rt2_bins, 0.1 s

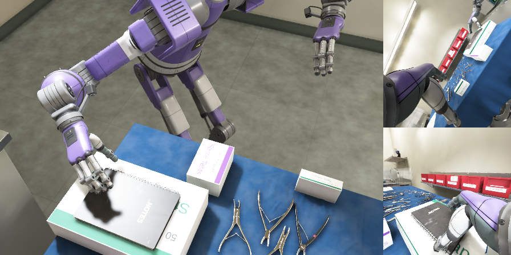R 323 -572 124, 58 27 -77, 71 -63 31, 92, tips 15 -7 124, 21 101 126, 4 100 125, -13 101 122. L 497 41 192, 52 -30 -80, -16 89 -43, 96, tips 15 12 123, 21 -106 124, 4 -106 125, -13 -107 122. Camera 837 -784 870, -48 45 -75, 69 73 -1

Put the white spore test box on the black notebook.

0 132 137 127 116 133 136 10 128 128 128 128 128 128 128 128 128 128 128 128 128 128 128 128 128 128 0 128 128 128 128 128 128 128 128 128 128 128 128
